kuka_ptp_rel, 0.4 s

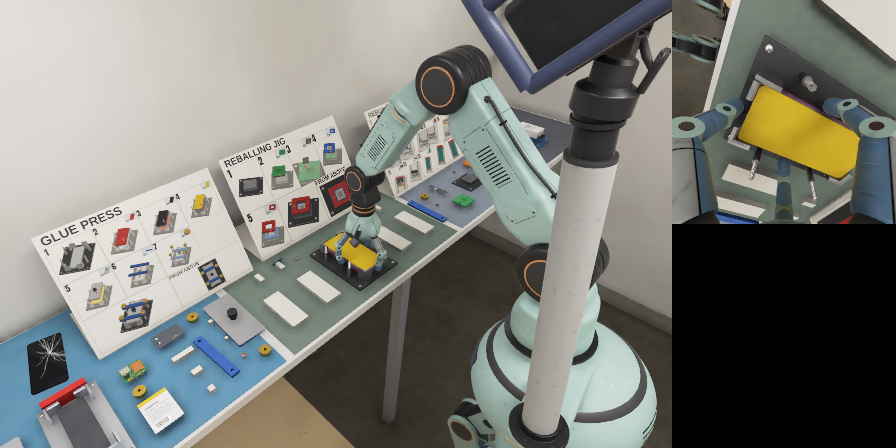R joints 7 32 111 2 30 0, 444 -55 38, 0 0 -100, 99 -14 0, 100, tips 0 -58 146, 50 28 147, -50 29 147. Torso joints 280. Base. Camera -95 710 839, 51 -62 -59, -78 -63 -1

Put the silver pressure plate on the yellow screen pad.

PTP_REL {A1 -0.21, A2 -3.05, A3 0.02, A4 -0.21, A5 3.01, A6 0.43}
GRIP(92.1)
SET_thumb({thumb_x 0.0, thumb_y 8.1, thumb_z 0.0})
SET_index({index_x -6.3, index_y -3.3, index_z 0.0})
SET_middle({middle_x 5.3, middle_y -3.3, middle_z 0.0})
